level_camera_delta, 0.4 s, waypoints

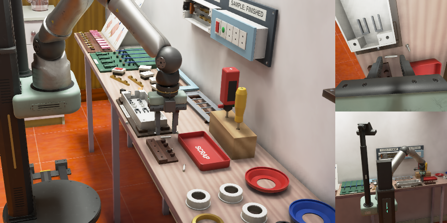R 13 589 1201, 0 100 0, 98 0 21, 40. Base. Camera 619, 1 40 92, 100 -3 0

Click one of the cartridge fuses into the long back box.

R500516501500499500499
